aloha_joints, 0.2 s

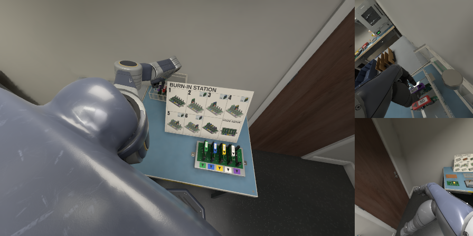R joints 88 87 -27 104 83 -99 79, 407 -411 587, 58 48 -67, 61 -79 -4, 96, tips 15 -12 123, 21 106 124, 4 106 125, -13 107 122, -28 104 102. L joints 54 73 -104 36 54 -78 117, 476 624 91, 5 3 -100, 51 -86 0, 8, tips 15 -30 124, 15 -64 126, 6 -44 74, -9 -40 66, -21 -39 60. Torso joints 733. Base. Head 45 56. Camera 83 51 723, 39 40 -83, 71 -70 0
[0.939, 1.273, -1.816, 0.625, 0.936, -1.367, 2.043, 0.09, 0.015, -0.030, 0.124, 0.015, -0.064, 0.126, 0.006, -0.044, 0.074, -0.009, -0.040, 0.066, -0.021, -0.039, 0.060, 1.541, 1.517, -0.472, 1.820, 1.449, -1.720, 1.384, 1.00, 0.015, -0.012, 0.123, 0.021, 0.106, 0.124, 0.004, 0.106, 0.125, -0.013, 0.107, 0.122, -0.028, 0.104, 0.102, 0.733, 0.000, 0.000, 0.000, 0.791, 0.972]

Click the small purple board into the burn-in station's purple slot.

[0.935, 1.265, -1.816, 0.617, 0.929, -1.361, 2.057, 0.09, 0.015, -0.030, 0.124, 0.016, -0.064, 0.126, 0.006, -0.044, 0.074, -0.009, -0.040, 0.067, -0.021, -0.039, 0.059, 1.541, 1.516, -0.471, 1.820, 1.450, -1.721, 1.384, 1.00, 0.015, -0.012, 0.123, 0.021, 0.106, 0.124, 0.004, 0.106, 0.125, -0.013, 0.107, 0.122, -0.028, 0.104, 0.102, 0.733, 0.000, 0.000, 0.000, 0.789, 0.972]
